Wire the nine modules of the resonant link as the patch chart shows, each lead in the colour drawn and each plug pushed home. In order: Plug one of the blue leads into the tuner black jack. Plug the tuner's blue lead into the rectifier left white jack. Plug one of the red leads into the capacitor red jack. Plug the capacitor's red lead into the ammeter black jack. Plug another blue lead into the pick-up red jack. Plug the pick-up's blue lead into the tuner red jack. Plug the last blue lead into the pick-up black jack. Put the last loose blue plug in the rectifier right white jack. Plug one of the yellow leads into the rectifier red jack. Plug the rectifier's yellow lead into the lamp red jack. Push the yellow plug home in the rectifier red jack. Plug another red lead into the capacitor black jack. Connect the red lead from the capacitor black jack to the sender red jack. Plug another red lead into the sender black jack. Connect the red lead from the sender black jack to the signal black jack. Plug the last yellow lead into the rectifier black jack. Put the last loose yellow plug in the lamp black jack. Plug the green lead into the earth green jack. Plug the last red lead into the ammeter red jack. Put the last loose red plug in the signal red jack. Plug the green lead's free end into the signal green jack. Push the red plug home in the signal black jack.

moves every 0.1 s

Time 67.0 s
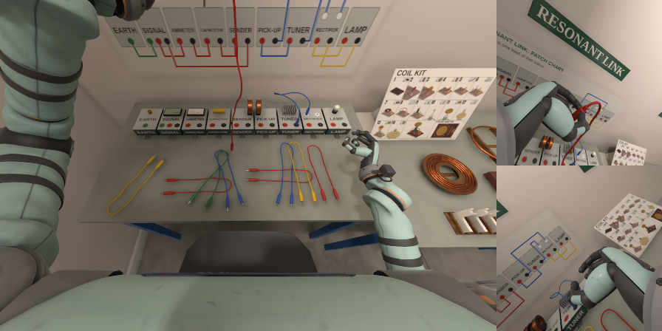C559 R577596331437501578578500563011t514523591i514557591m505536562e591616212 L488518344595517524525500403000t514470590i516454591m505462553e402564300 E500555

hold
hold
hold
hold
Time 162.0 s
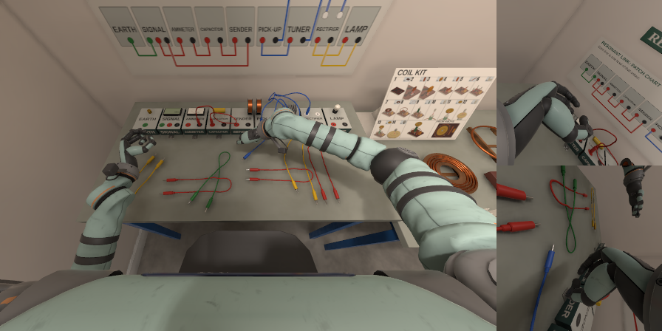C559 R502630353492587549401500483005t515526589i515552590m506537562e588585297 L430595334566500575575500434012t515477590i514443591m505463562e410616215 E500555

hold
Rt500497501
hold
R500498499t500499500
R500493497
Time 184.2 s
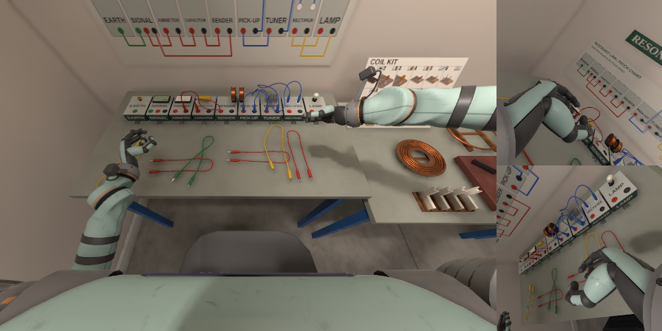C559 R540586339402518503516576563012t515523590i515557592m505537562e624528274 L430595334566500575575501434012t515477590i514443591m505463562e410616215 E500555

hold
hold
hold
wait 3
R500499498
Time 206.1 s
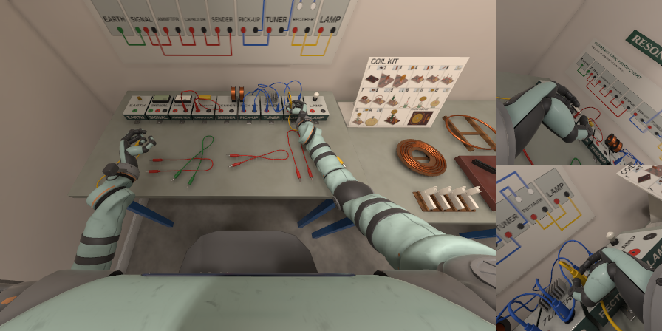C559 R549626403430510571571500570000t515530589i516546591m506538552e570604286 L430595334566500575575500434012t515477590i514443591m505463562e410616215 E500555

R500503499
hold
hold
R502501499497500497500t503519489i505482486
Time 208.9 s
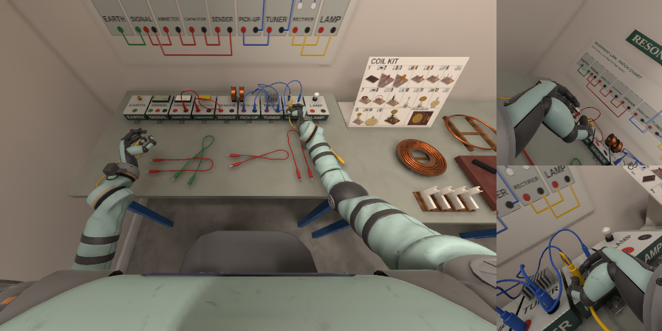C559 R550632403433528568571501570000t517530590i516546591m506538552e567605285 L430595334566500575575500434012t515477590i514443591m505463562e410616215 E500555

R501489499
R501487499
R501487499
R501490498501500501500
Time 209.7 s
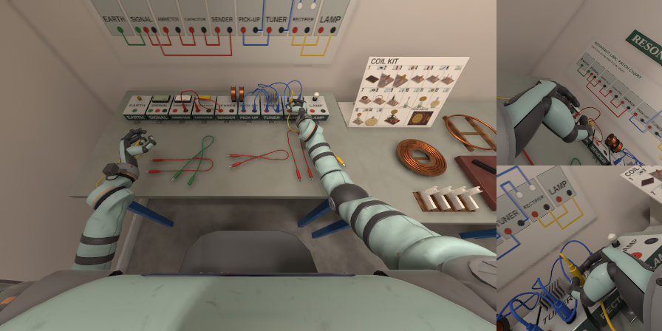C559 R548624403431513571572501570000t517530590i516546591m506538552e568606284 L430595334566500575575500434012t515477590i514443591m505463562e410616215 E500555

R497495498504500504500
hold
hold
hold
R501501499
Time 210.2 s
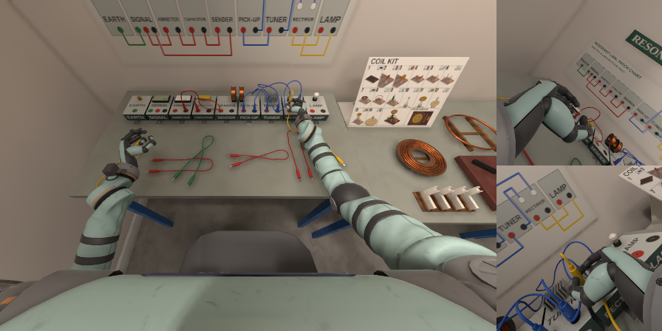C559 R547623403430510571571500570000t517530590i516546591m506538552e569606284 L430595334566500575575500434012t515477590i514443591m505463562e410616215 E500555

R501504499
R500506499
R501507499
R504506500
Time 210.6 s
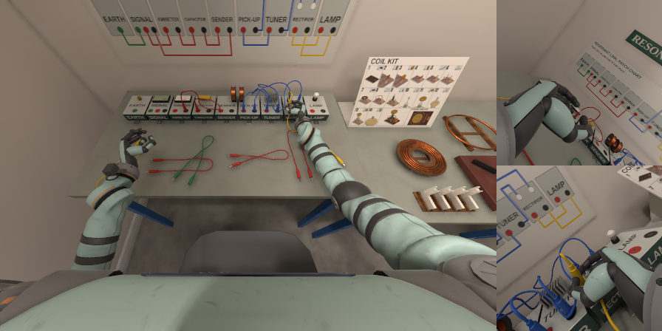C559 R547627403430510571571500570000t517530590i516546591m506538552e570604285 L430595334566500575575500434012t515477590i514443591m505463562e410616215 E500555

R508503500
R511501500
R512499501
R512498502
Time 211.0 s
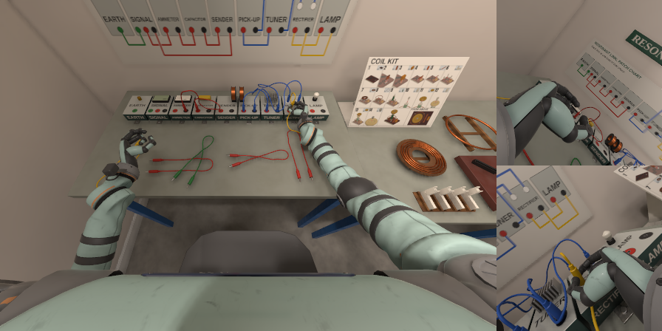C559 R551628403430510571571500570000t517530590i516546591m506538552e573602287 L430595334566500575575500434012t515477590i514443591m505463562e410616215 E500555

R511498501t502520487
R507498500
R502497499
R494496497
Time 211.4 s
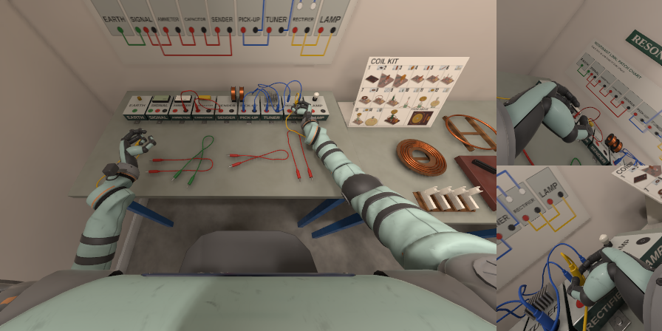C559 R554628404430510571571500570000t517530590i516546591m506538552e575601288 L430595334566500575575500434012t515477590i514443591m505463562e410616215 E500555

R489496496
R489496497
R492496497
R496497498
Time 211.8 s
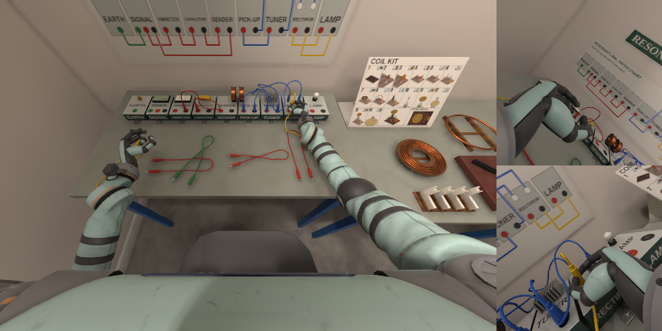C559 R550627403430511571571500570000t517530590i516546591m506538552e572603286 L430595334566500575575500434012t515477590i514443591m505463562e410616215 E500555

hold
hold
hold
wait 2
R499498498
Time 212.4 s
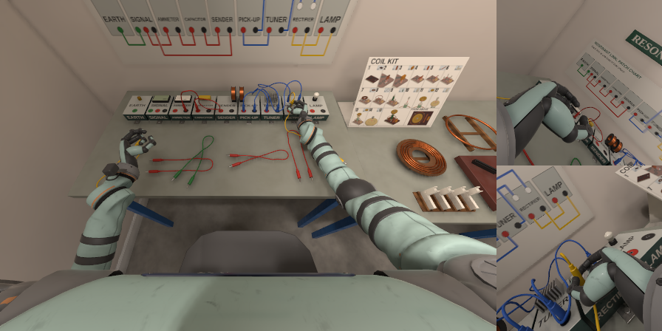C559 R550627403430511571571500570000t517530590i516546591m506538552e572603286 L430595334566500575575500434012t515477590i514443591m505463562e410616215 E500555

hold
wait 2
R501499498
R503501496
R503503496
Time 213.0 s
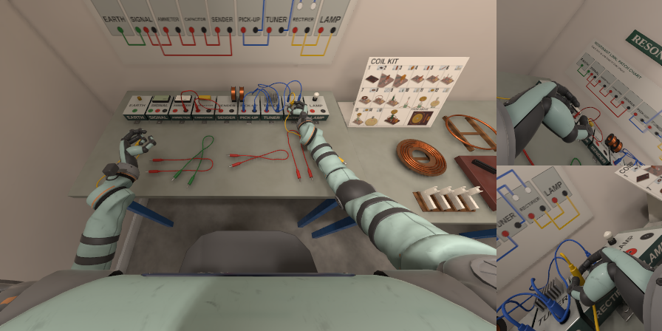C559 R550627402430511571571500570000t517530590i516546591m506538552e572604285 L430595334566500575575500434012t515477590i514443591m505463562e410616215 E500555

R502504497
R501503498
R501502499
Rt503520487i504482487
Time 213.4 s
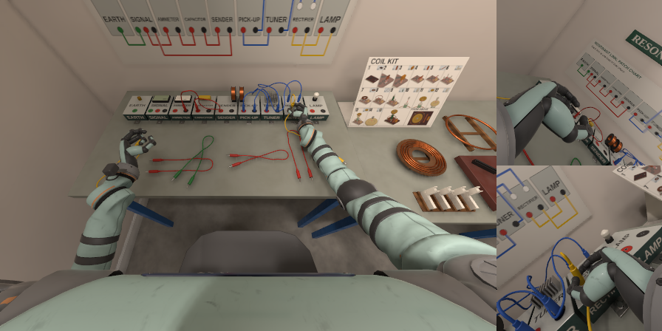C559 R551629402430510571571500570000t517530590i516546591m506538552e573603286 L430595334566500575575500434012t515477590i514443591m505463562e410616215 E500555

hold
hold
R499500499497500497500
R498500499494500494500
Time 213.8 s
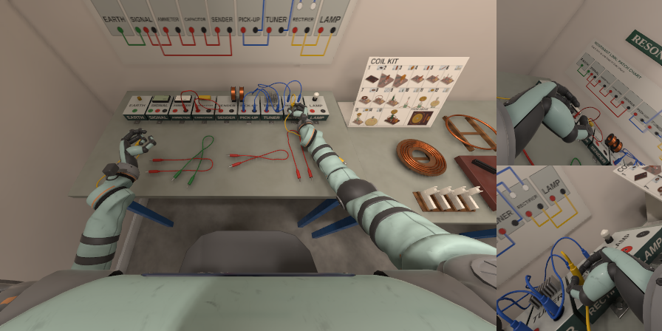C559 R551630402431513571571500570000t519530589i516547591m506538552e572604286 L430595334566500575575500434012t515477590i514443591m505463562e410616215 E500555

R497500499491500491500
R497502500489500489500
R498503500489500489500e466503499
R498505499489501490500e460498502
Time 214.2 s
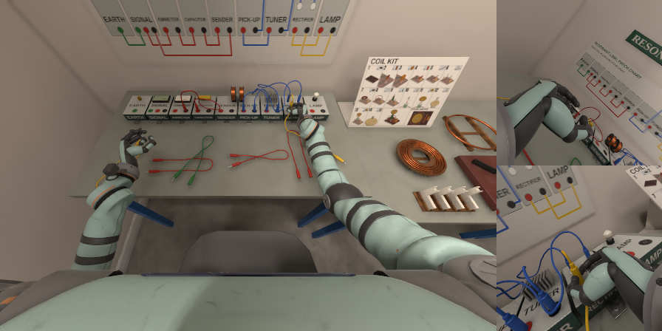C559 R550631403434533567571500570000t519530589i516547591m506538552e562606285 L430595334566500575575500434012t515477590i514443591m505463562e410616215 E500555

R498508498493501493500e472496503
R499509498497500497500e489497502
R500510498e498499502
R500510498t500518489i505481486e500500501
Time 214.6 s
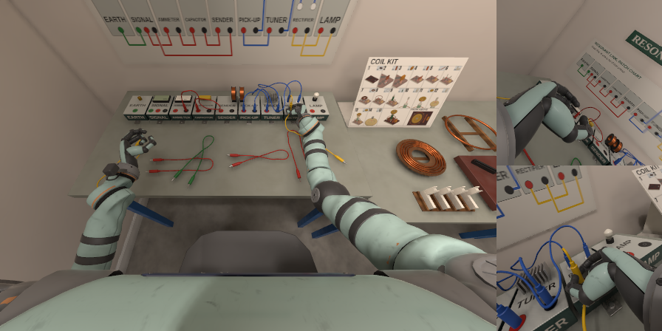C559 R550633403436541565571499570000t521531588i516548592m506538552e556605286 L430595334566500575575500434012t515477590i514443591m505463562e410616216 E500555

hold
Rt498519488i505479484
hold
hold
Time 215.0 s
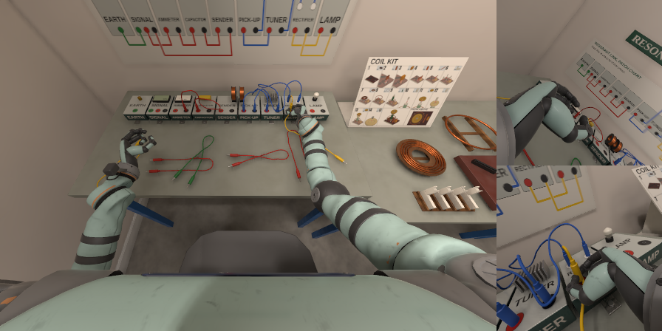C559 R550634403437542565571499570000t519531588i516547591m506538552e556605286 L430595334566500575575500434012t515477590i514443591m505463562e410616216 E500555

hold
hold
hold
hold
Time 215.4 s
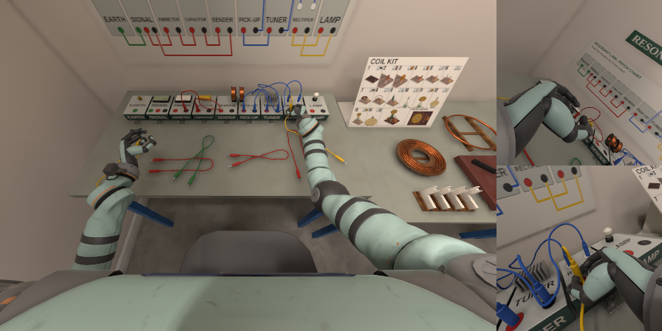C559 R550634403437542565571499570000t519531589i516547591m505538552e556605286 L430595334566500575575500434012t515477590i514443591m505463562e410616216 E500555

R500504498499500501500
R500501499
R500496499
R501494499t499510495i502488493e492499499
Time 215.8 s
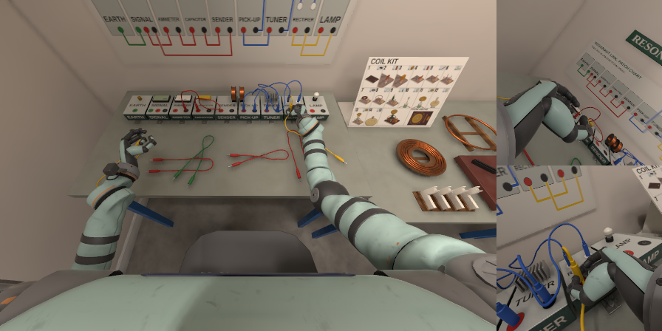C559 R550633403437542565571500570000t518531589i515547592m506538552e555605286 L430595334566500575575500434012t515477590i514443591m505463562e410616216 E500555

Rt501500500i500499500
Rt501499500i500500499
Rt501499499i499501499
Rt501499499i500501499
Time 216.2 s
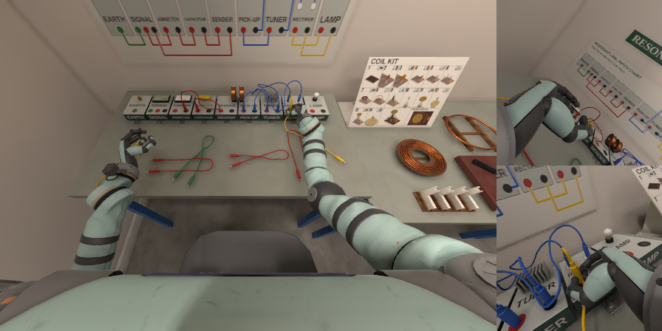C559 R550633402436542565571500570002t518528589i515549592m506538552e553605285 L430595334566500575575500434012t515477590i514443591m505463562e410616215 E500555

Rt501498499i500502499
Rt499494502i499507499m500499504
Rt497493502m500499505
Rt496496501i499504500m500500505
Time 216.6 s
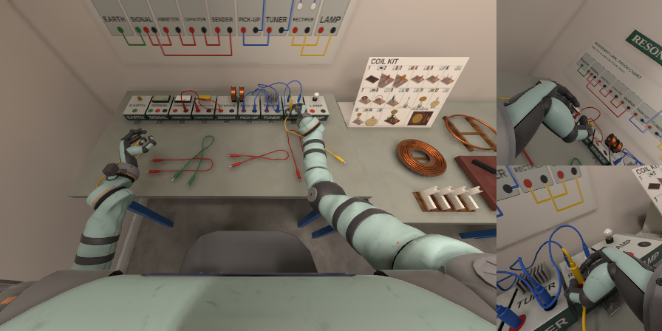C559 R550633402436542565571500570010t518523590i515555591m506537555e553605285 L430595334566500575575500434012t515477590i514443591m505463562e410616215 E500555

Rt497500500m500500505
R503492501500501501500m500500505e486494504
R502490499e470488507
R499494497501499500500e477491504
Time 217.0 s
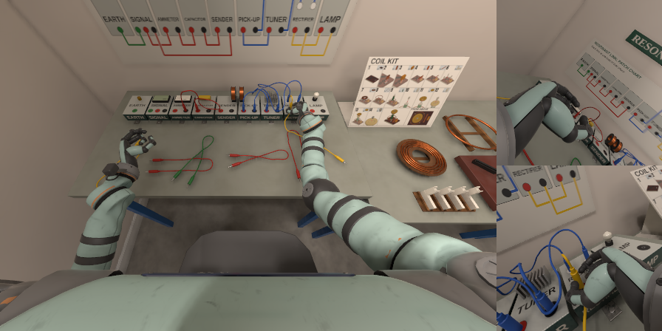C559 R551631403436541565572501569011t515523590i514556591m506537561e547602287 L430595334566500575575500434012t515477590i514443591m505463562e410616215 E500555

Rm500500501e492496502
R501498499500500499500
hold
hold
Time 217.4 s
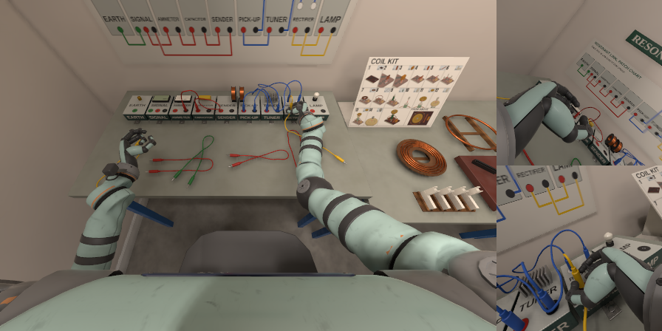C559 R551630402436542565571500570010t515523590i514556592m506537562e545601287 L430595334566500575575500434012t515477590i514443591m505463562e410616215 E500555

hold
hold
R503497496500499501500t500499500i500501500
R507495493501497501500
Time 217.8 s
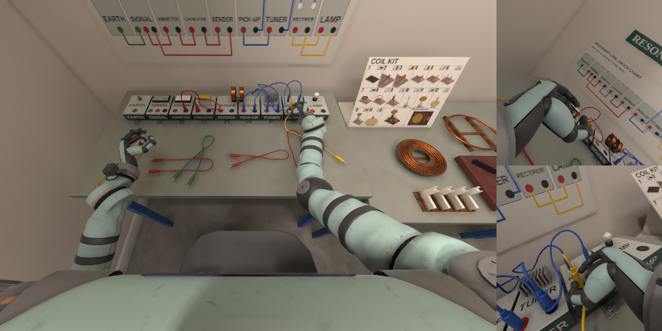C559 R551630401435541564570500571011t515523590i514556592m506537562e545602286 L430595334566500575575500434012t515477590i514443591m505463562e410616215 E500555

R511491490502495502500
R515487485502492503500
R515482481503490503500e532518484
R514479478503489504500e537518482
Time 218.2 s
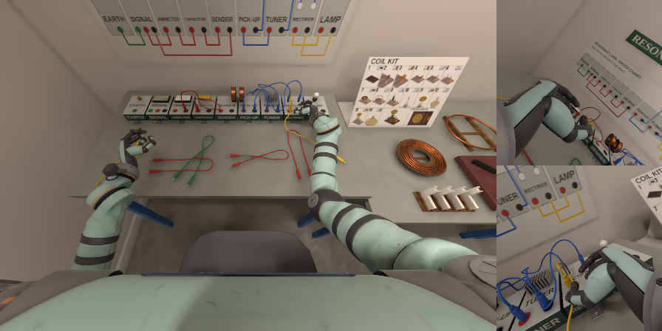C559 R557624395427537557562500579011t515523590i514557592m506537562e554608281 L430595334566500575575500434012t515477590i514443591m505463562e410616215 E500555

R511475475503488504500e537515482
R508471474503488504500e538511482
R506468474503489504500e539507484
R506466475502489504500e540503486
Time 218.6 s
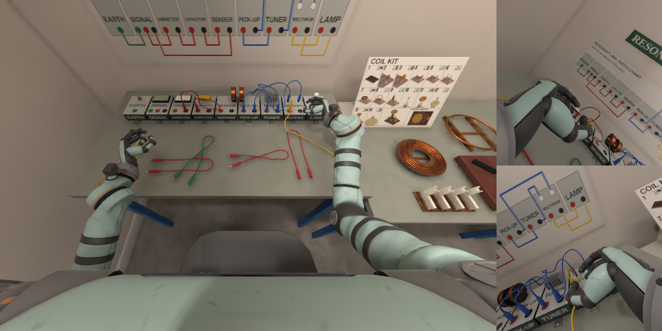C559 R559611383417531546548500587011t515523590i514557592m506537562e569614273 L430595334566500575575500434012t515477590i514443591m505463562e410616215 E500555

R505463477502490504500e542498489
R503460480502492504500e543492492
R501458482501493503500e540488495
R501460485501494502500e530488499
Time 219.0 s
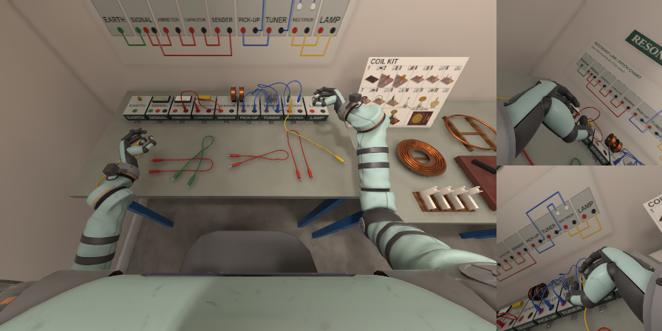C559 R560595375411527537539500592011t515523590i514557592m506537562e587611269 L430595334566500575575501434012t515477590i514443591m505463562e410616215 E500555

R501470489501496502500
R500480493501497502500
R500489496
R500495498
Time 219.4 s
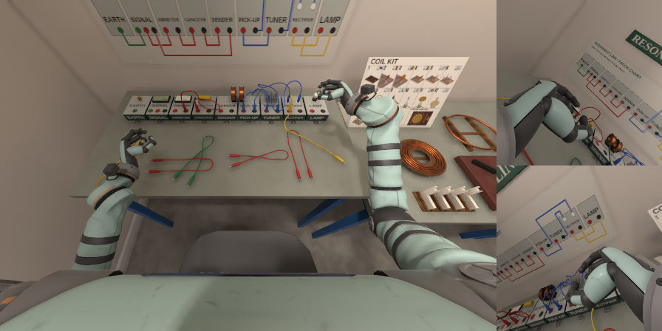C559 R560588373409525534535500593011t515523590i514557592m506537562e592609269 L430595334566500575575500434012t515477590i514443591m505463562e410616215 E500555

hold
hold
R499497500
R497494500500500503500e502498502
R493487501501500507500e506496502
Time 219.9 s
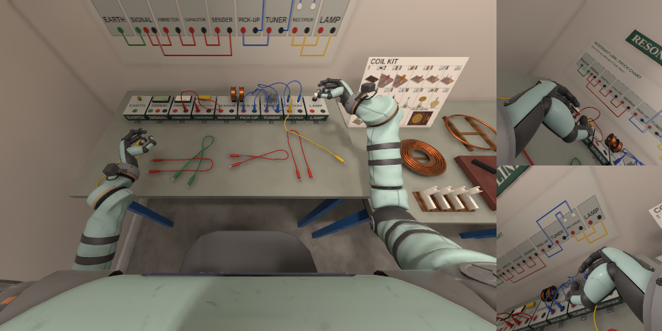C559 R559586373409521534535501594011t515523590i514557592m506537562e592609269 L430595334566500575575500434012t515477590i514443591m505463562e410616215 E500555

R489479502501500513500e510494503
R485473501501500519500e513491504
R483469500500499524500e515488503
R482466497497498530500e518485504
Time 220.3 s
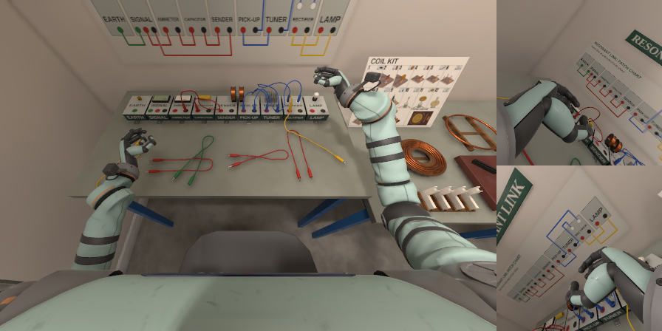C559 R552573374406492534533512594011t515523590i514557592m506537562e598605271 L430595334566500575575501434012t515477590i514443591m505463562e410616215 E500555

R483467495494496536500e520483504
R488472494491495541500e522481503
R495478493488494544500e523478502
R503485493485494545500e523477501
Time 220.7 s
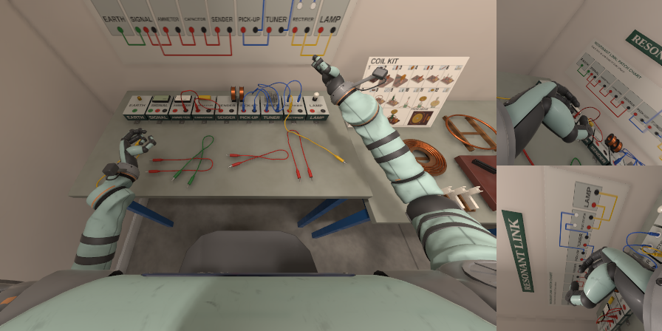C559 R548561372425442532508540591011t515523590i514557592m506537562e607596272 L430595334566500575575500434012t515477590i514443591m505463562e410616215 E500555

R512494495483495546500e522476500
R520502496482496546500e520476499
R527509496483497544500e519476498
R534514496485500541500e518476497
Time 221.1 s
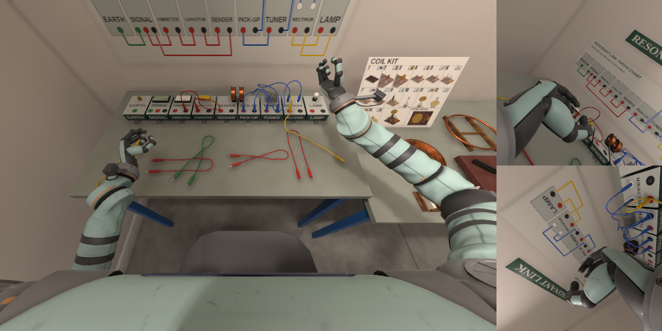C559 R560563371473417548470555578011t515523590i514557592m506537562e617585271 L430595334566500575575500434012t515477590i514443591m505463562e410616215 E500555

R537517496487502537500e515478496
R537518495490503532500e512481496
R534516493493504527500e510484496
R528512493495504521500e508488497
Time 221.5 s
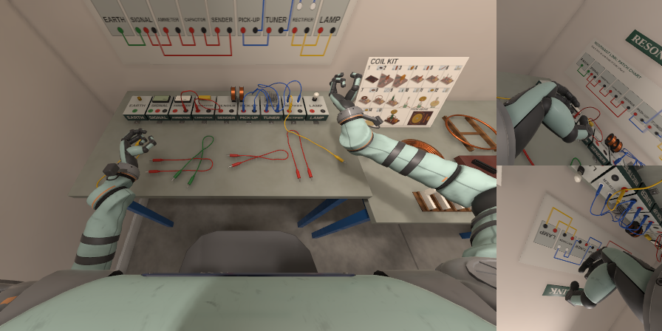C559 R577571369514421560450547573011t515523590i514557592m506537562e623576269 L430595334566500575575500434012t515477590i514443591m505463562e410616215 E500555

R520508495497504514500e505492498
R511504497498503507500e502496499
R504500498499501503500e501498499
hold
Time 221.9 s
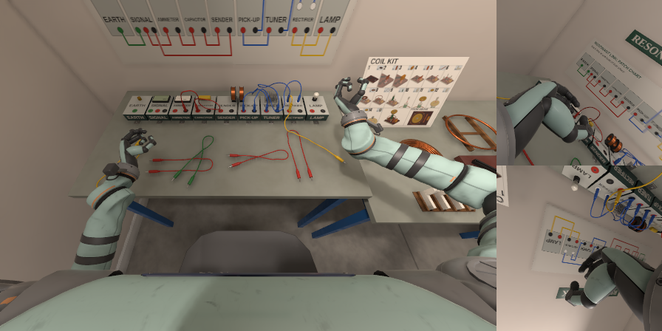C559 R582573368523425561447543573011t515523590i514557592m506537562e624574268 L430595334566500575575501434012t515477590i514443591m505463562e410616215 E500555

hold
hold
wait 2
R502498500500500504500
R508499501499502513500e498504500
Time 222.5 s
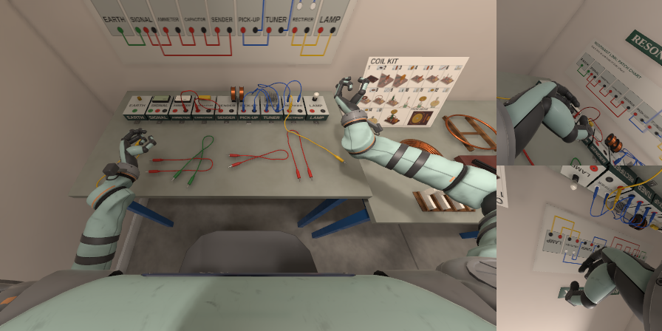C559 R583573368528426561446540573011t515523590i514557592m506537562e624574268 L430595334566500575575500434012t515477590i514443591m505463562e410616215 E500555

R515501501498504525500e497507501
R523504502497506537500e496510500
R529511501496508548500e494514499
R532520497497511558500e492517498
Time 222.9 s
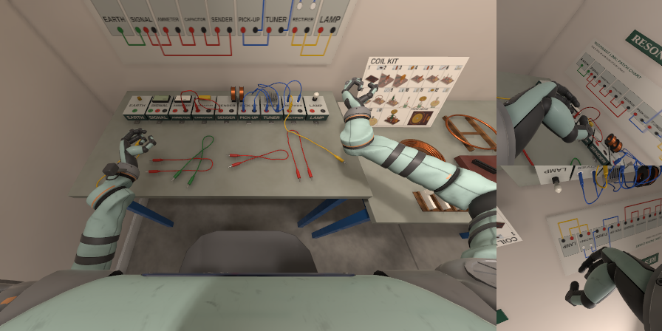C559 R595579369571460559438506578011t515523590i514557592m506537562e623578268 L430595334566500575575500434012t515477590i514443591m505463562e410616215 E500555

R532530492498515565500e491520497
R528539486500519569500e490521496
R519546480500523570500e489522495
R509548475500526567500e488522494
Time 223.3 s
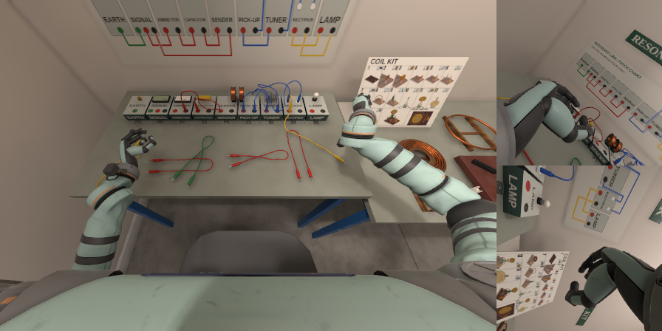C559 R606600361582547534485461591012t515523590i514557592m506537562e619587266 L430595334566500575575500434012t515477590i514443591m505463562e410616215 E500555

R500546472500528563500e488522494
R493540470499529556500e488520493
R488533470497528548500e489518494
R486525473496526540500e490515494
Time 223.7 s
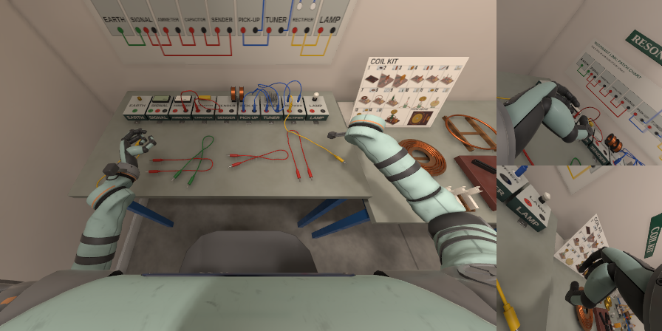C559 R601619348530595509551476583012t515523590i514557592m506537562e614595262 L430595334566500575575500434012t515477590i514443591m505463562e410616215 E500555

R486519477495522532500e491513495
R489512482496516523500e492510496
R492507488497511515500e495507497
R496502494498506507500
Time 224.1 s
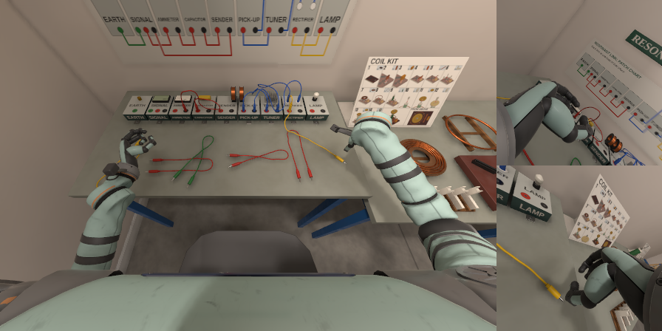C559 R596624341501600501572499569012t515523590i514557592m506537562e611599260 L430595334566500575575500434012t515477590i514443591m505463562e410616216 E500555

hold
hold
R500505499
R500512498500501500500
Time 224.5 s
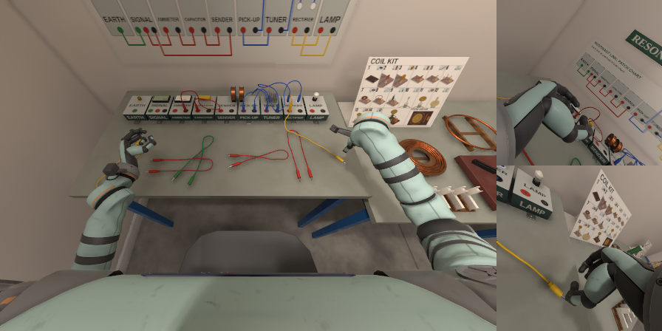C559 R596626341500600500573500569012t515523590i514557592m506537562e611600260 L430595334566500575575500434012t515477590i514443591m505463562e410616216 E500555

R500520498
R499526498500502500500
R499528499500502500500
R499526499500502500500
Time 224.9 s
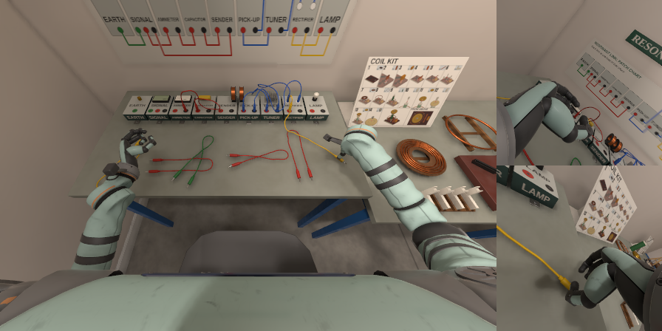C559 R595637341500600500574500567012t515523590i514557592m506537562e609602258 L430595334566500575575500434012t515477590i514443591m505463562e410616216 E500555

R500521499
R500516499
R500510499
R500506498
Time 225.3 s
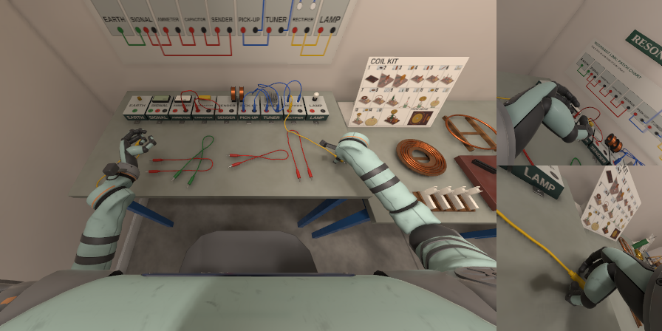C559 R595645341500600499575500566012t515523590i514557592m506537562e608604257 L430595334566500575575500434012t515477590i514443591m505463562e410616216 E500555

Re502498500
hold
R500499500
hold
Rt500505500i500495500
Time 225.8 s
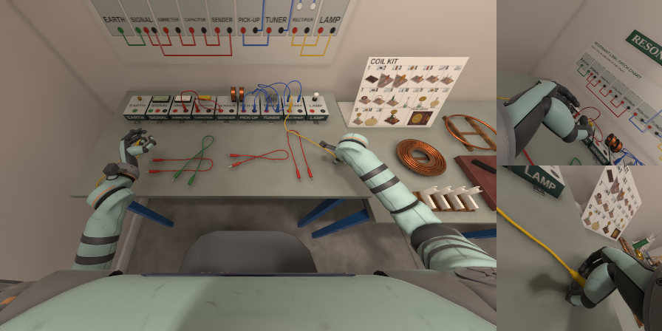C559 R596646341500600500575500566011t515523590i514556591m506537562e609603257 L430595334566500575575500434012t515477590i514443591m505463562e410616216 E500555

hold
hold
Ri500496500
Ri500496500
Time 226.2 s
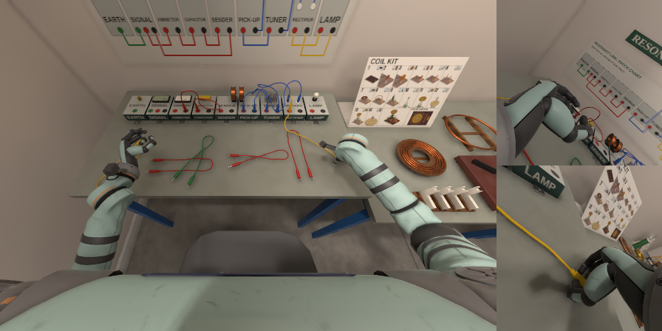C559 R595646341500600500575500566004t515527590i515551591m506537562e609603257 L430595334566500575575500434012t515477590i514443591m505463562e410616216 E500555

Rt500501500i500496500
Rt500502500i500496500
Rt500502498i500497498
Rt501511494i502490494m500500498
